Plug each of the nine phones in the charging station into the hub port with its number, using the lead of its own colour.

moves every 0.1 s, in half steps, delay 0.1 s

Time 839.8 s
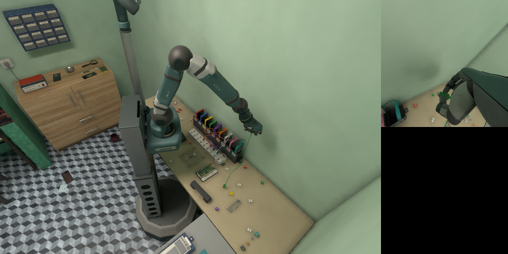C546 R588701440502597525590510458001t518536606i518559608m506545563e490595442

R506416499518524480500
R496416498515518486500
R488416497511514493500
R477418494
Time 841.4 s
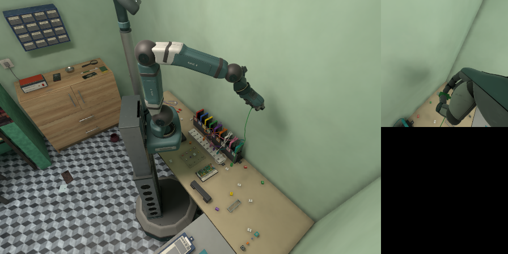C546 R579656438516592535580509440001t518536606i518559608m506545563e458592445

hold
hold
hold
hold
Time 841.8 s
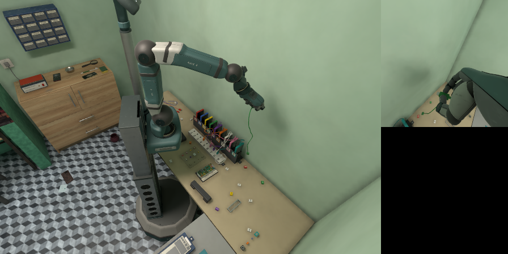C546 R579656438516592535580509440001t518536606i518559608m506545563e458592445

hold
hold
hold
hold
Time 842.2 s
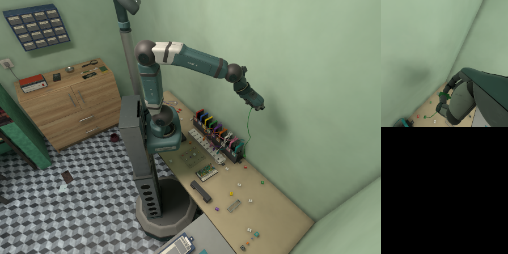C546 R579656438516592535580509440001t518536606i518559608m506545563e458592445

hold
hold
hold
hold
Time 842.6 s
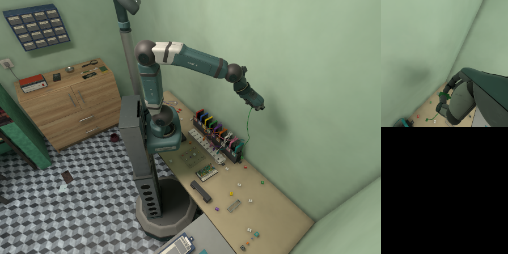C546 R579656438516592535580509440001t518536606i518559608m506545563e458592445

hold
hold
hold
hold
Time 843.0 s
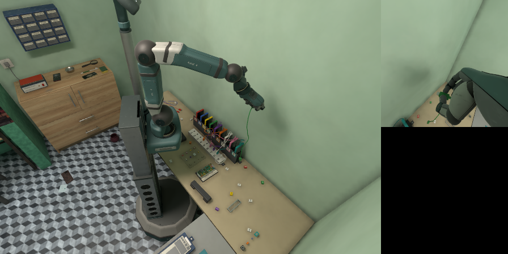C546 R579656438516592535580509440001t518536606i518559608m506545563e458592445

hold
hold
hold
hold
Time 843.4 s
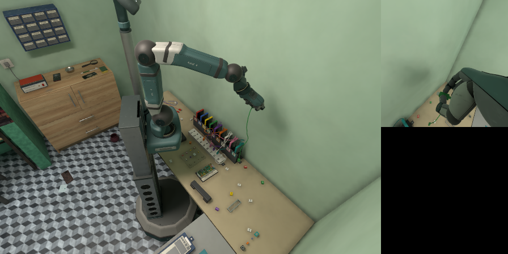C546 R579656438516592535580509440001t518536606i518559608m506545563e458592445

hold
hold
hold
Rt503523486i506477481
